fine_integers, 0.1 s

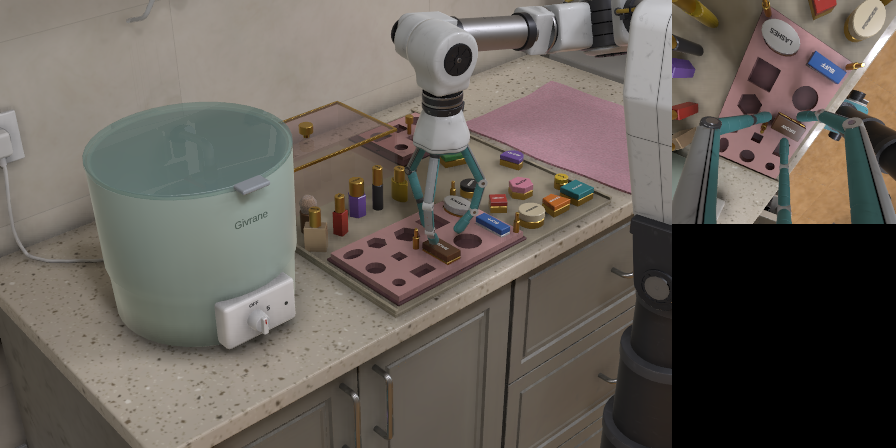R 402 -41 60, 0 0 -100, -98 18 0, 44, tips 0 -28 199, 25 15 199, -25 15 199. Base. Camera -387 1062 879, 58 -63 -51, -75 -66 -4
40181,-4139,5997,-20138,24076,23,4430,0,-2831,19897,2454,1460,19889,-2478,1464,19897,0,0,0

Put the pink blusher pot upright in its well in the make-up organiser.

40361,-9672,7594,-20155,24087,34,4538,0,-2884,19893,2564,1505,19986,-2539,1479,19891,0,25,3
